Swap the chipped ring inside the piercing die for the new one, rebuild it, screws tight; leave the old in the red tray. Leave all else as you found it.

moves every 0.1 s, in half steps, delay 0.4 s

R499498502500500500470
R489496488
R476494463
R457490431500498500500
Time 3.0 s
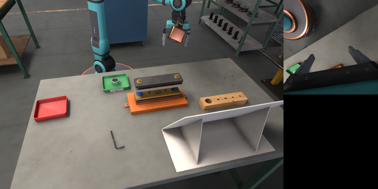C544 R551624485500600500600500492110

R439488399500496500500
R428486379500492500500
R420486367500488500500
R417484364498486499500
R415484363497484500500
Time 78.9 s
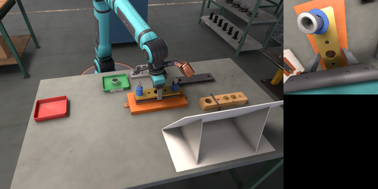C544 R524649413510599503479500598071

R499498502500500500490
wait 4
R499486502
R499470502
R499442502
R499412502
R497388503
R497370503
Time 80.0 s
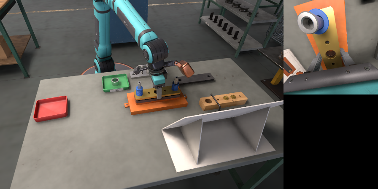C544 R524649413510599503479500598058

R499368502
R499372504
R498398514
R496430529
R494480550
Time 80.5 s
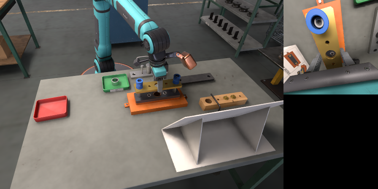C544 R524636413510599503479499598058

R490526566
R490566581
R489590589
R488604593
R488608593
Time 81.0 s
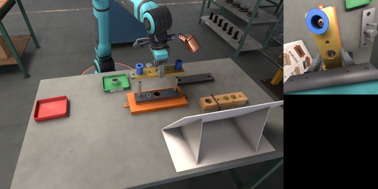C544 R524620416510599503479500598058

R488610593
R489610591
R490604579
R492594562
R494572537
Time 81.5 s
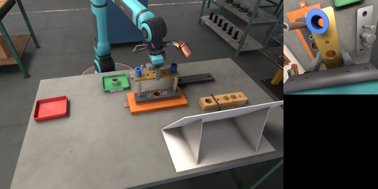C544 R523637432510599502479500598058

R496548520
R495524509
hold
hold
hold
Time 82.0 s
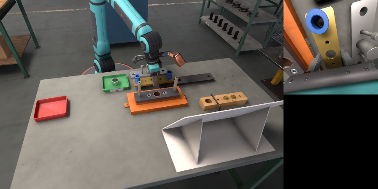C544 R522658445510599503479500598058

hold
R499498502498500499514
hold
hold
R499500502500500500500
R499486502
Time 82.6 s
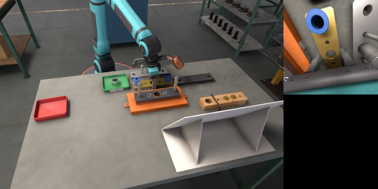C544 R521662446510599503479500598058

R499460502
R499424502501500498500
R500388500501500496500
R503374481502500491500
R505378449502500486500
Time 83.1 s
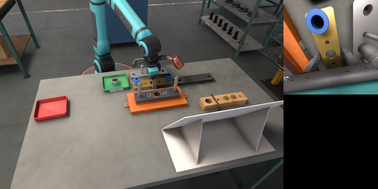C544 R521662446510599502479500598072

R509404410503500484500
R511440377503500484500
R513476360503500487500
R513504355503500487500
R510532376502500489500
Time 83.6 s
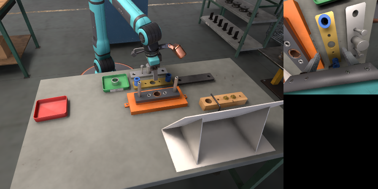C544 R522644444514599503479500598072

R507562413
R502580452500500494500
R501582480
R500564494
R498540499
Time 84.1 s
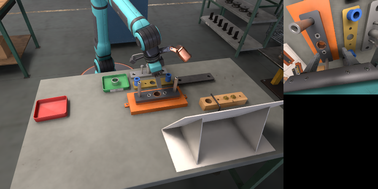C544 R524639419523597506479499598072

hold
hold
hold
hold
hold
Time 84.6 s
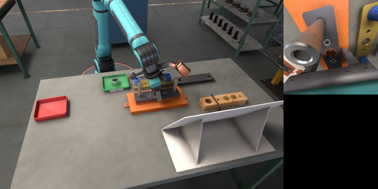C544 R525652413525597506479500598072

R497498503500500500460
R497498503500500500460
R499496502500500500460
R499496502500500500490
R499496502500500500490
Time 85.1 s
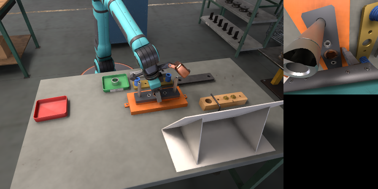C544 R525653413525597506479500598070

R499496502500500500490
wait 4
R499486502
R499470502
R499442502
R497412503
R497388503
R497370503
R497368500
R497368500
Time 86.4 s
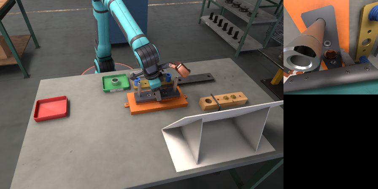C544 R525652413525597506479499598058

R497374500
R493384496
R475414483498500499500
R455450466
R431492445
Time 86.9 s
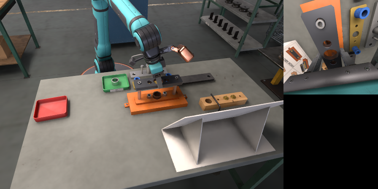C544 R525631413525597506479500598058

R414520428
R404542419
R398554416
R398562416
R398570419
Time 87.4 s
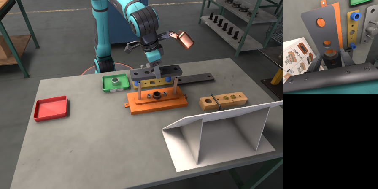C544 R520617409525597505479500598058

R401574419
R402578420
R404580422
R404580422
R404580422
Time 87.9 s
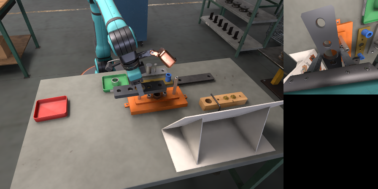C544 R502629393526597505479500598058

R408578426
R422578437
R437574453
R461562472
R478544486
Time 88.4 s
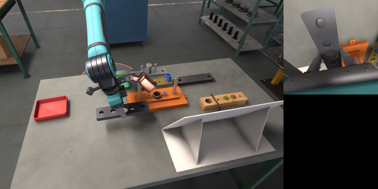C544 R484645378525597505479500598058

R491524498
hold
hold
hold
hold
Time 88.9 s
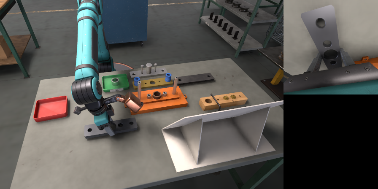C544 R473660368525597505479500598058

R499498502500500500510
R499496502500500500508
hold
hold
R499486502
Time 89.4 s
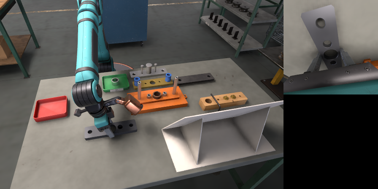C544 R473662368525597505479500598061

R500462503
R512434513
R535410533
R558400553
R577398570
